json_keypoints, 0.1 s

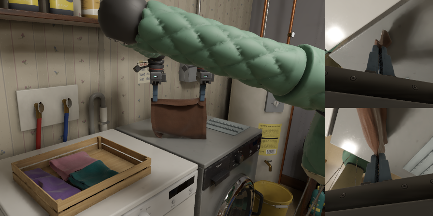R 619 18 216, 0 0 -100, 69 -72 0, 4. L 768 170 209, 1 0 -100, 70 -71 1, 4. Base. Camera 35 944 449, 64 -72 -26, -74 -67 4
{"right": {"points": [619.5, 18.3, 336.3, 610.7, 26.6, 216.3, 627.5, 9.2, 216.3]}, "left": {"points": [767.9, 170.9, 328.6, 776.9, 161.8, 208.7, 760.1, 178.9, 208.5]}, "base": [0.0, 0.0, 0.000]}

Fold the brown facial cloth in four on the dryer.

{"right": {"points": [596.7, 21.0, 345.4, 587.7, 29.2, 225.4, 605.2, 11.5, 225.4]}, "left": {"points": [745.3, 174.4, 338.9, 754.4, 164.6, 219.0, 736.9, 182.2, 218.8]}}
